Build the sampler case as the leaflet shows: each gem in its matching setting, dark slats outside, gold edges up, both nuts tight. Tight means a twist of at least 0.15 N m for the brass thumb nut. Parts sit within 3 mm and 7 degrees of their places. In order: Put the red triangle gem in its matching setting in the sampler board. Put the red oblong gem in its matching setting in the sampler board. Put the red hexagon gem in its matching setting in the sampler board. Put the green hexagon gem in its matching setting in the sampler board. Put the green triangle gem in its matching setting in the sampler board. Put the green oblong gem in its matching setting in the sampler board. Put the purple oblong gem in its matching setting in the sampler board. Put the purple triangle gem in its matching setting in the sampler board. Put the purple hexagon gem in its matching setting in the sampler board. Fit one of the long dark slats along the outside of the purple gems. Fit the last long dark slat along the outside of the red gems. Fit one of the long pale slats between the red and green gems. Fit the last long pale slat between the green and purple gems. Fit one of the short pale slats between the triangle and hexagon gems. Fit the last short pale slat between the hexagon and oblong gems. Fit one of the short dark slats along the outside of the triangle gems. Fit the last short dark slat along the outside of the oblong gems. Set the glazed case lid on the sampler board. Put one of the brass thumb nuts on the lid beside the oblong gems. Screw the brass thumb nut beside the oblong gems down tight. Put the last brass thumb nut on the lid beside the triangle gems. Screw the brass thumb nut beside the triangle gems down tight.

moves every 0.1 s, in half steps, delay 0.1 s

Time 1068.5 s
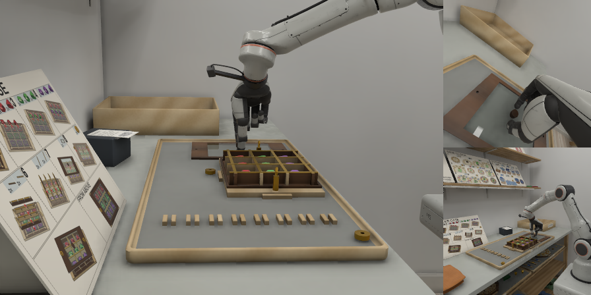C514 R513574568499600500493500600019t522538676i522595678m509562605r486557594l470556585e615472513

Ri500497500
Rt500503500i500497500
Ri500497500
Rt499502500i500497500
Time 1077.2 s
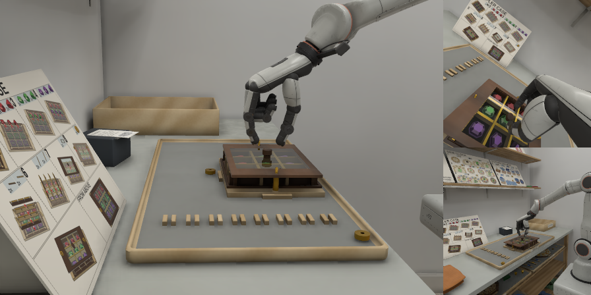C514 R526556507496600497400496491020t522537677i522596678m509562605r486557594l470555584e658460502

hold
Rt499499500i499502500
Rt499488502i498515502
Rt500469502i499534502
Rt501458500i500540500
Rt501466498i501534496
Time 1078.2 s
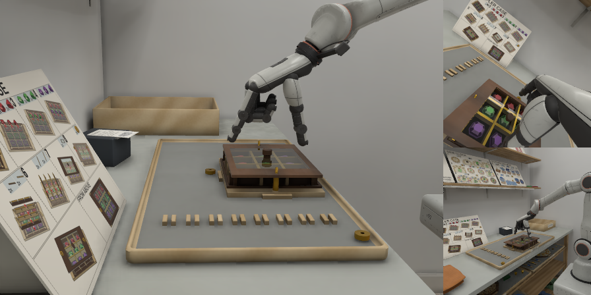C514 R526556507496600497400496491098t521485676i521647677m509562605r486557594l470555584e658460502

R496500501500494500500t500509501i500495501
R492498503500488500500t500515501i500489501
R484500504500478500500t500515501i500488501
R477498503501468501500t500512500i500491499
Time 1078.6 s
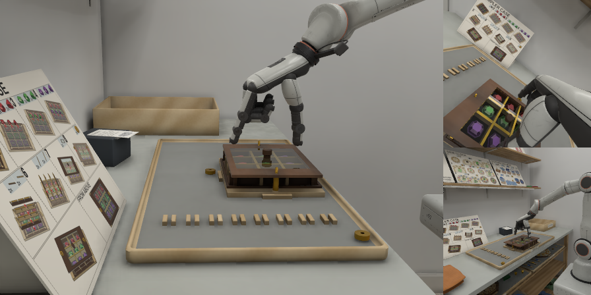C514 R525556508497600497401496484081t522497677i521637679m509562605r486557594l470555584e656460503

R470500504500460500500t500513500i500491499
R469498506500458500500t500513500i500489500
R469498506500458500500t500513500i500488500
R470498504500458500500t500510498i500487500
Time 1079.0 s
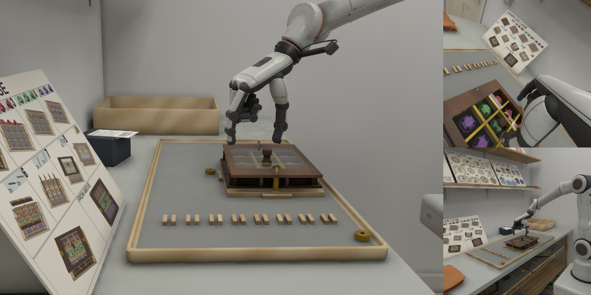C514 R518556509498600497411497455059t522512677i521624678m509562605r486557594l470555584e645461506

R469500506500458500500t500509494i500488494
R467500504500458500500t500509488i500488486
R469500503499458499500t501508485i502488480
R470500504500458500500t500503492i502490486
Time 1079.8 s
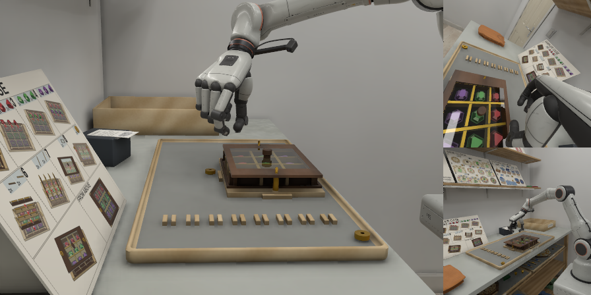C514 R504556510499600498458497409023t523535655i524596656m509562605r486557594l470555584e614473515

R470516504501458499500t500499500
R469534503501458499500t500501500
R472554503501462499500t500502499i500499499
R475564503500466500500t501504499i501496499m500500498r500500498l500500499
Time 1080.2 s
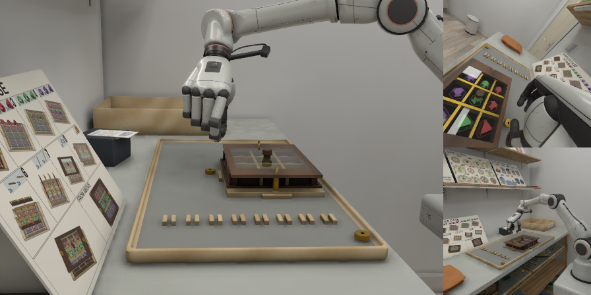C514 R497562511499600498489498401021t523536655i524594657m509562605r486557594l470555584e597486519

R483554500500474500500t500502500i500499500m499500500r500501500l500500501
R490536501500484500500t500504499i500497499m500500499r500500499l500500499
R497514500t500501500i499502500m500500501r500500501l501500501
hold
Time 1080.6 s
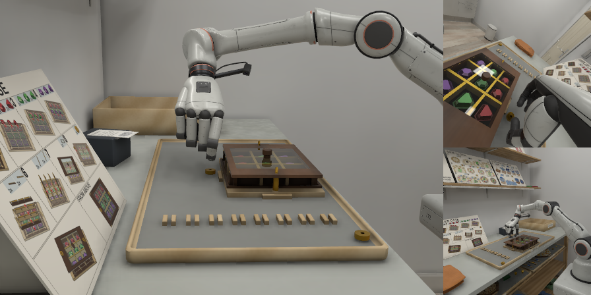C514 R493572512500600498506498400016t524539654i524592656m509562604r486557593l469555584e587499521

Ri500502501
hold
R501500501
R501508501501498499500
R500516503
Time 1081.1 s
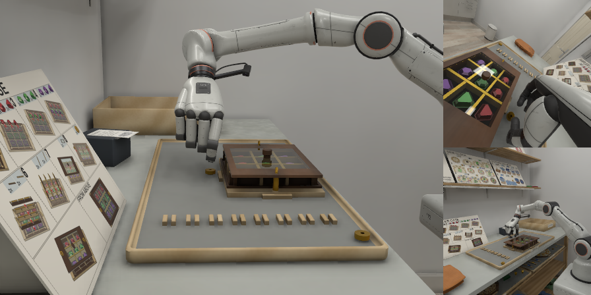C514 R493572512500600498506498400017t524539654i524594657m509562605r486557594l470555585e586499521

R501516501
R501510501
R503514500
R503522500
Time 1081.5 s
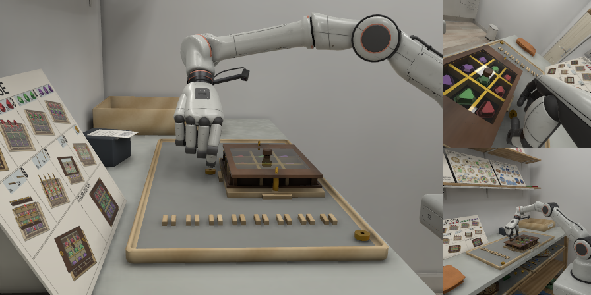C514 R493576512501600498507498400017t524539654i524594657m509562605r486557594l470555585e585501521

R501518499
R500510500
hold
hold
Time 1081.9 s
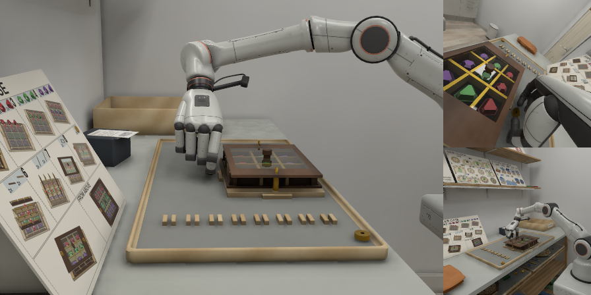C514 R493580512501600498507498400017t524539654i524594657m509562605r486557594l470555585e585501521

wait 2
Rt501503500i500497500
Rt500506500i500495500
Rt500505500i500495500
Ri500495500
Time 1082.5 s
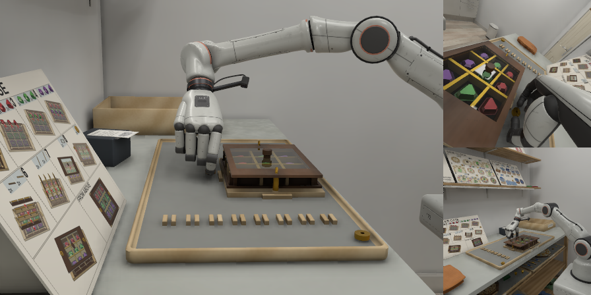C514 R493580512501600498507498400013t524542654i524592657m509562605r486557594l470555585e585501521

Ri501495500
Rt501501501i501495500
Rt501502501i501494500
Rt500504500i500494500
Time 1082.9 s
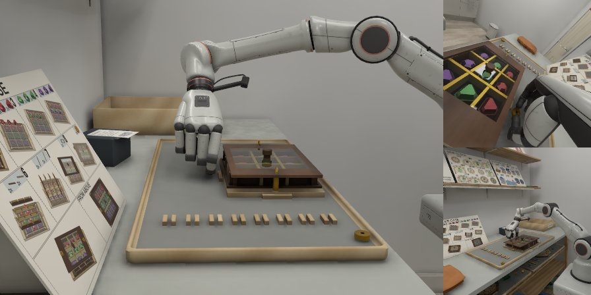C514 R493580512501600498507498400007t524545655i525586657m509561605r486557594l470555585e585501521

Rt500500499i500499499
Rt500502498i500497498m500500499r500500499l500500499
Rt501504497i501496497m500500496r500500496l500500496
R503496500t501504498m500500495l501500496
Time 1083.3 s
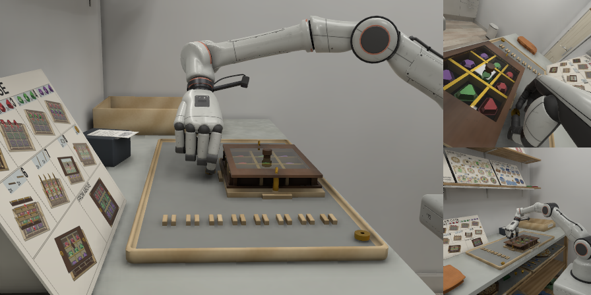C514 R493580512501600498507498400006t524545655i525584657m509561605r486557594l470555585e585501521

R503490500t501505499m500500495r500500496l501501496
R503480500i500496498m500500495r500500496l501501496
R503466497t500505498m500500496r500500496
R513438487m500500496r500501496l500501497
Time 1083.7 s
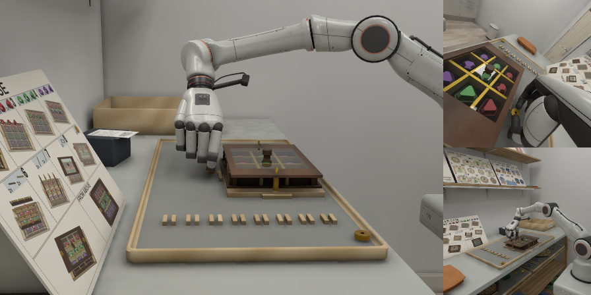C514 R493578512501600498507498400006t525546655i526583656m509562598r486557588l470556579e585501521

R525416472m500500496r500501496l500501497
R549416448i501495498m500500496r500501496l500501497
R569432425501498499500m500501496r499501496l500501497
R583454408500496500500
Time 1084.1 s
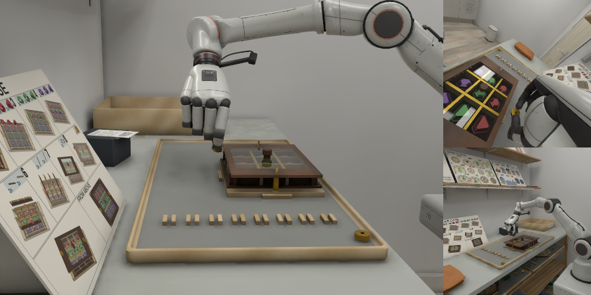C514 R499563506500600498506498400005t524546655i525583656m509562593r486558583l470558575e592491517

R586482402m500502498r499502498l500501498
R583508408
R575524416497498497500
R556526441m500500499r500502499
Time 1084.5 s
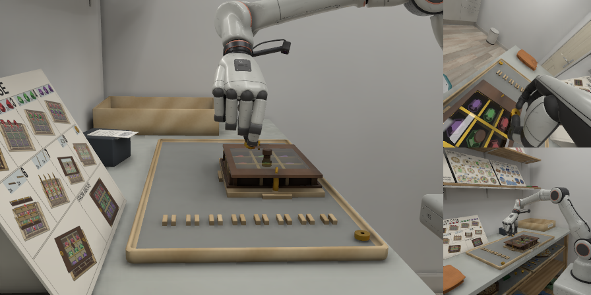C514 R517558486499600499508499400007t524546655i526583657m509564590r486559580l469559573e610474508

R534522466499498499500
R517512483
hold
hold
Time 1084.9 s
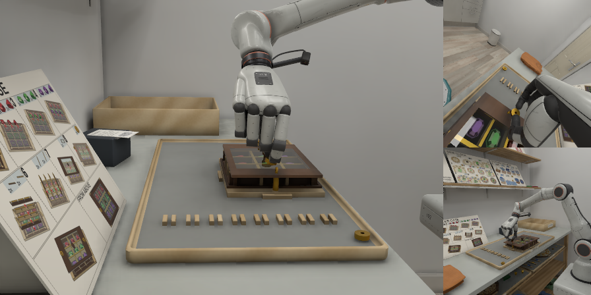C514 R525563476500600499509499400007t524546655i526583657m509564589r486561580l469559572e616471505

hold
R507500501501502473500
R511502500504502453500
R508508500504502465500
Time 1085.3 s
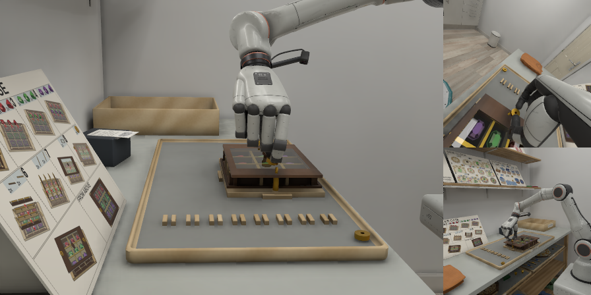C514 R526563476507600499509498400007t524545655i526583657m509564589r486561580l469559572e613472505

R506506500
R506506500
R503508500
R500508500500506500500
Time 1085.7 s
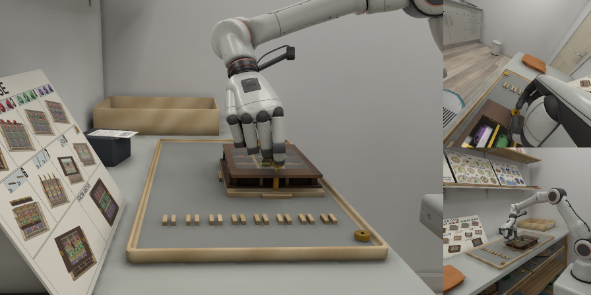C514 R528564476523597500508499400007t524545655i526583657m509564589r486561580l469559572e606477505

R499508501500514500500
R501506504500528500500
R501502504500544500500
R503502506499554501500
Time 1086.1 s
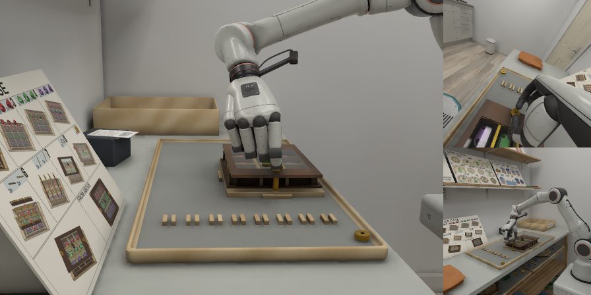C514 R528566476523597498496499400007t524545654i526583656m509564589r486561580l469559572e608475505

R503502506500554503500
R501502504500546503500
R501502504500532503500
R503500503500516503500
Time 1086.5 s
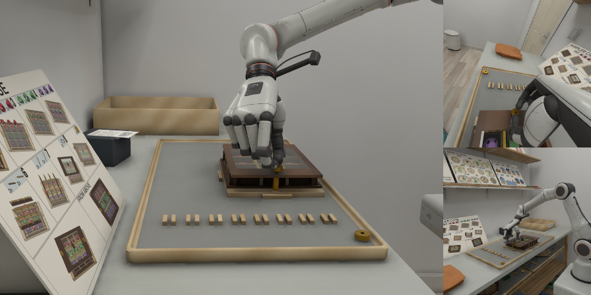C514 R527566477521597489459499409007t524545654i526583656m509564589r486561580l469559572e619469506

hold
hold
Rt500504499i500497499
R501502501500500500500t500501500i500499500
Rt500499500i500501500
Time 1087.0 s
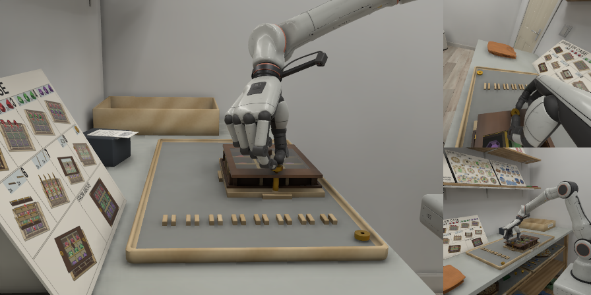C514 R527566477519597488452499412007t524545654i525583656m509564589r486561580l469559572e622468506

Rt500498500i500502500
Rt500497500i500503500
Rt500497500i500503500
Rt500497500i500503500
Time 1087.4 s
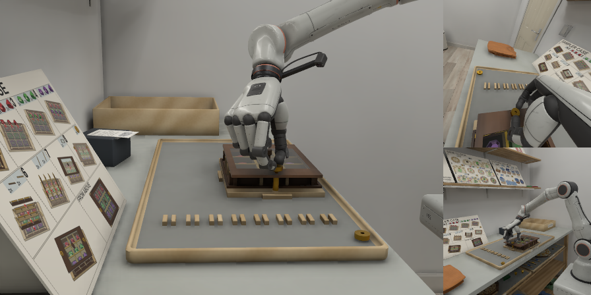C514 R527567477519597488452499412010t524543654i526586656m509564589r486561580l469559572e622468506

Rt500499500i499504500m500498507r500497504l501498505
Rt500501500m500499508r500495506l500498505
Ri499502500m500500508r500498508l501498508
R503498500501500504500i500501500m500500509r500499505
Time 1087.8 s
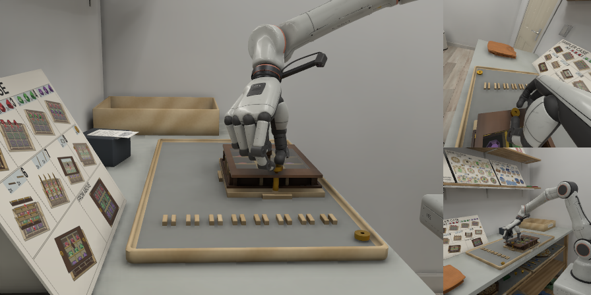C514 R527567477519597488452499412013t524542654i525590656m509562596r486557585l469557577e622468506

R510500504511500523500m500499508r500500503l500500504
R516504510520500540500m500500503r500500503l500500502
R501500521516502530500m500500502r500500503l500500503
R483500528507502513500r500500503
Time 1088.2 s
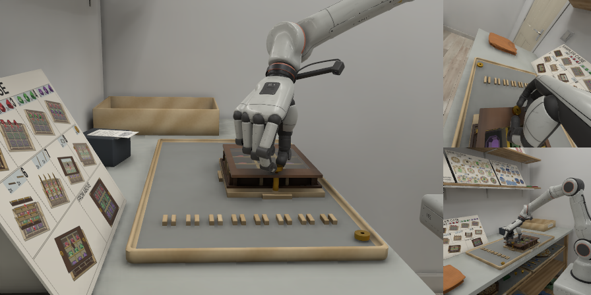C514 R528568478502600497452498412013t524543654i525592657m509562603r486557590l469556582e631464505

R472502503r500500503
R477500472i500497499l501499501
R506498469i500499500
R534498483m499500501
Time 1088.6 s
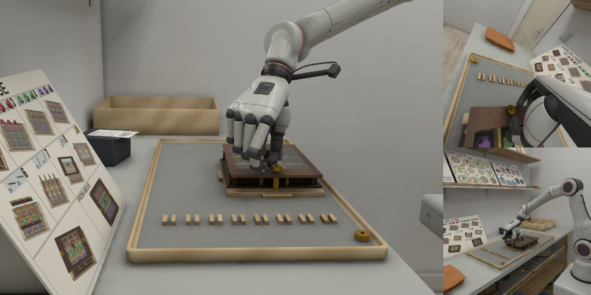C514 R523568477499600499452499412012t524543654i525590656m509562605r486557593l470556585e630465504

R542496480
R538498473t502502500m500500501
R533498499
R526498531t502503500
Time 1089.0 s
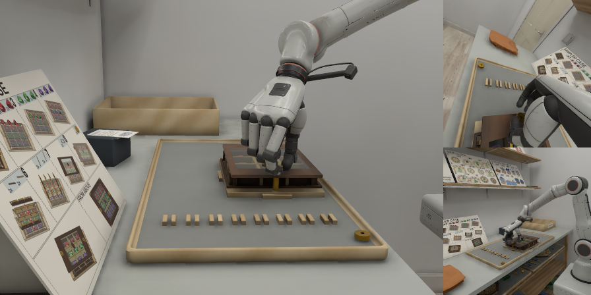C514 R531568473499600499452498412013t524542655i525590657m509561605r486557594l470555585e637463503

R499498533t500501500
R469500517t500499500
R459500521t499499500
R462500533
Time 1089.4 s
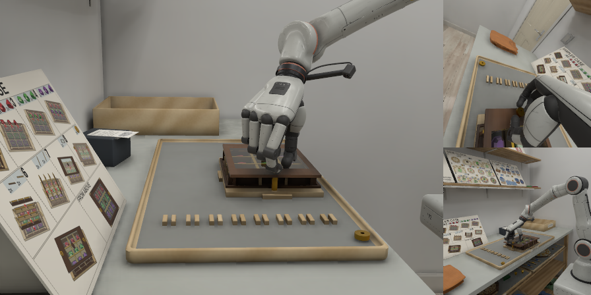C514 R529568478499600498452498412012t525543655i525592657m509561606r486557594l470555585e637463504

R469500506500500500500
R476498473
R506498472
R535498484
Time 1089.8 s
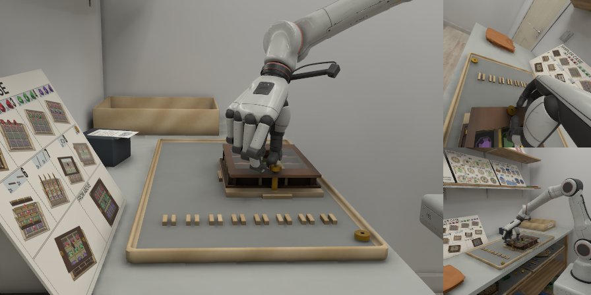C514 R523568477500600499452499412012t524542655i525591657m509561606r486557594l470555585e630465504

R544496479
R538498473t502502500
R533500499t502503499
R524498532
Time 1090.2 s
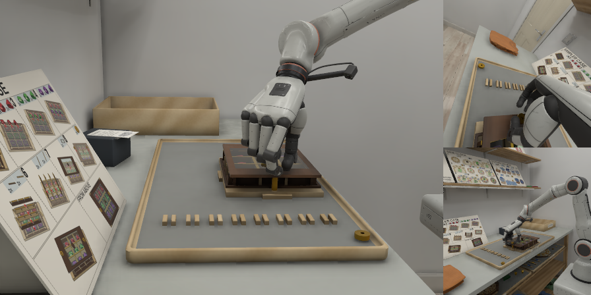C514 R531568473499600499452498412012t524543655i525591657m509561606r486557594l470555585e637463503

R496498533t500500499
R469500520t500499500
R462500521
R463498531
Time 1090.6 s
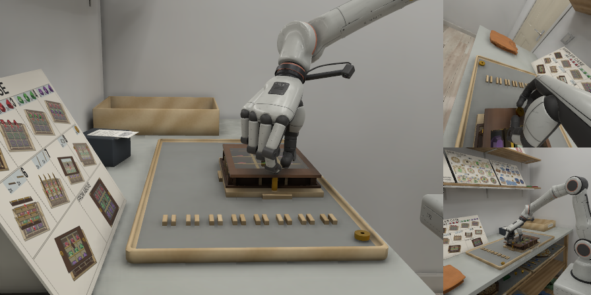C514 R529568478499600498452498412013t525543654i525592657m509562606r486557594l470555585e636463504

R469498506
R477500475
R507500470
R535498482
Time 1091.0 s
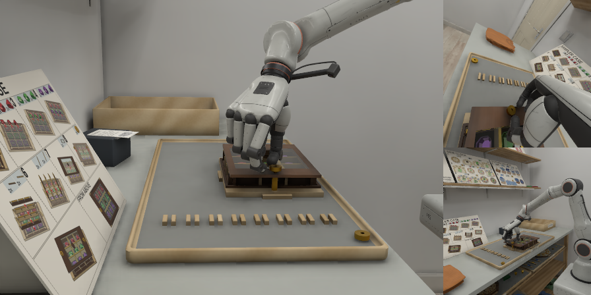C514 R523568477500600498452498412012t525542654i525591657m509561606r486557594l470555585e630465504

R544496479
R537498474t501502500
R533500499t501503500
R524498532t500501500
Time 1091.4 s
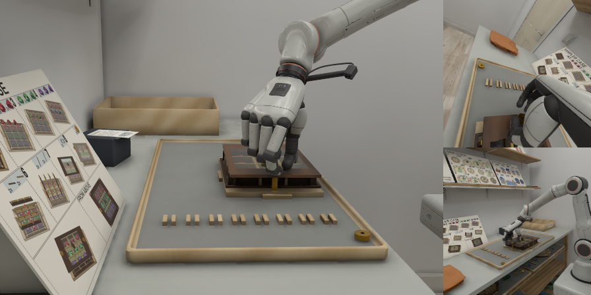C514 R531568473499600499452498412012t525542655i525591657m509561606r486557594l470555585e637463503

R497498534
R469498520
R462500521
R463500531
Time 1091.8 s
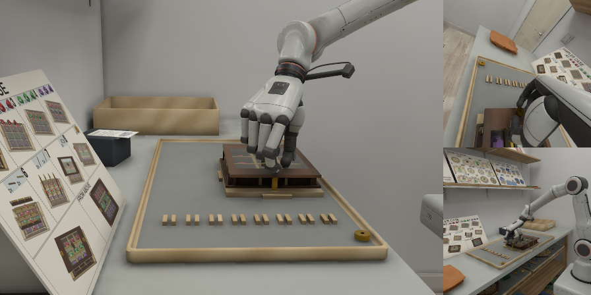C514 R529568478499600498452498412012t525543655i525592657m509562606r486557594l470555585e636463504

R469500506
R479500473i500497499
R506498469
R534498483
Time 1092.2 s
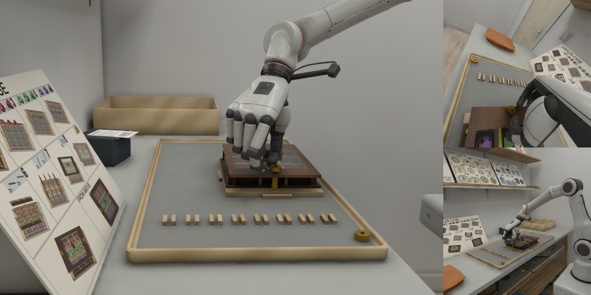C514 R523568477500600498452498412012t524543655i525591657m509561606r486557594l470555585e630465504

R542498480
R538498473
R534500497
R526498531
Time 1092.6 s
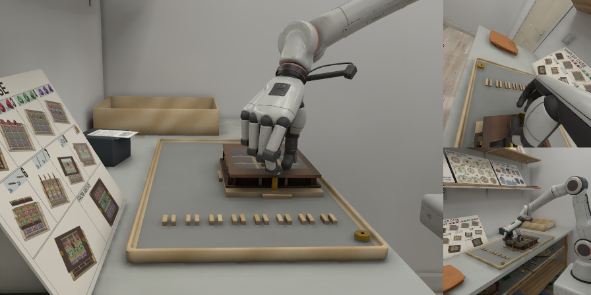C514 R531568473499600499452498412012t524542655i525590657m509561606r486557594l470555585e637463503

R497498534
R469500520
R460500523
R462500533i500499500
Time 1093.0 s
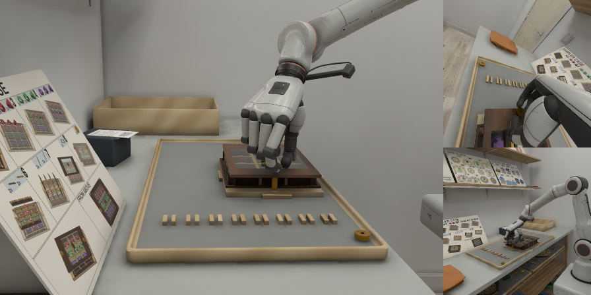C514 R529568478499600498452498412013t524543655i525592657m509561606r486557594l470555585e636463504

R470500504
R477500472i500497499
R506498469i500499500
R535498484
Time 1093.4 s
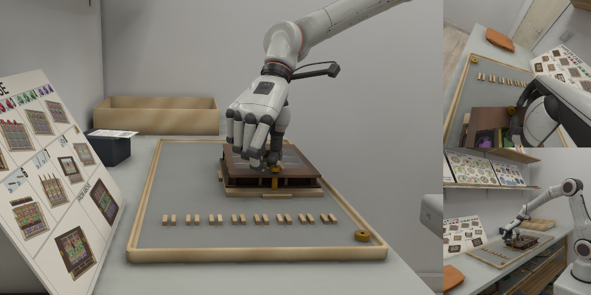C514 R523568477500600499452498412012t524542655i525591657m509561606r486557594l470555585e630465504

R544498482
R537498472
R533500499
R526498531
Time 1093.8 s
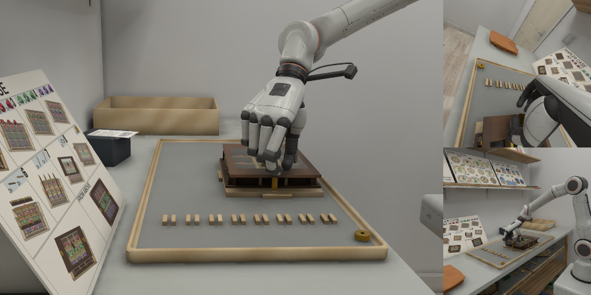C514 R531568473499600499452498412012t524543655i525591657m509561606r486557594l470555585e637463503

R497498534
R468500518
R460500523
R465500533
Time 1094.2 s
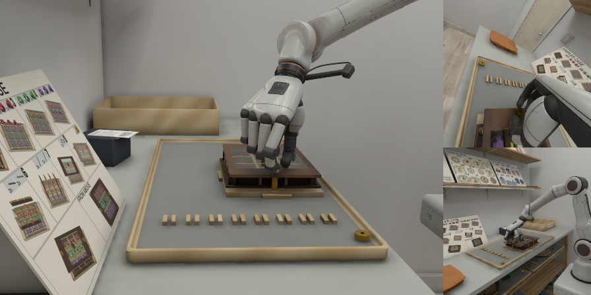C514 R529568478499600498452498412013t524543655i525592657m509562606r486557594l470555585e636463504

R470500504
R477500472i500497499
R504498470i500499499
R535498484
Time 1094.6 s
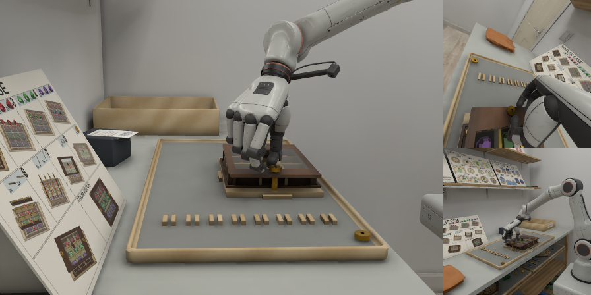C514 R523568477500600499452498412012t524542655i525591657m509561606r486557594l470555585e630465504

R545498480
R538498473
R533498499
R524498532
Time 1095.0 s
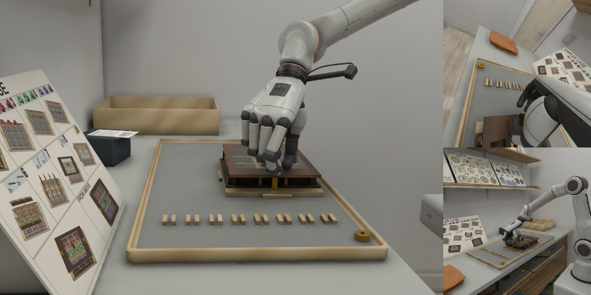C514 R531568473499600499452498412012t524543655i525590656m509561606r486557594l470555585e637463503

R497498534
R470500513
R472500500
R484500499
